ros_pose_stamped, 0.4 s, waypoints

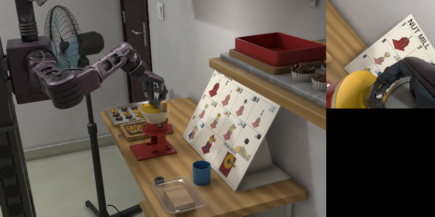R 428 -323 190, 2 -14 -99, 100 4 2, 21, tips 12 20 105, 20 54 106, 5 54 106, -9 36 47, -18 35 43. Base. Camera 54 -1596 666, 28 89 -36, 95 -32 -6
pose: {position: {x: 0.4282, y: -0.3231, z: 0.1904}, orientation: {x: 0.691, y: 0.719, z: -0.042, w: 0.057}}
gripper: {position: 0.0212}
thumb: {thumb_x: 0.0122, thumb_y: 0.0203, thumb_z: 0.1047}
index: {index_x: 0.0200, index_y: 0.0538, index_z: 0.1057}
middle: {middle_x: 0.0054, middle_y: 0.0544, middle_z: 0.1059}
ring: {ring_x: -0.0085, ring_y: 0.0360, ring_z: 0.0468}
little: {little_x: -0.0182, little_y: 0.0347, little_z: 0.0429}
base: {forward: 0.0000, left: 0.0000, turn_left: 0.000}

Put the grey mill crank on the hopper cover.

pose: {position: {x: 0.4277, y: -0.3227, z: 0.1980}, orientation: {x: 0.691, y: 0.720, z: -0.042, w: 0.057}}
gripper: {position: 0.0476}
thumb: {thumb_x: 0.0130, thumb_y: 0.0034, thumb_z: 0.1038}
index: {index_x: 0.0194, index_y: 0.0734, index_z: 0.1047}
middle: {middle_x: 0.0053, middle_y: 0.0731, middle_z: 0.1050}
ring: {ring_x: -0.0085, ring_y: 0.0350, ring_z: 0.0498}
little: {little_x: -0.0182, little_y: 0.0347, little_z: 0.0449}
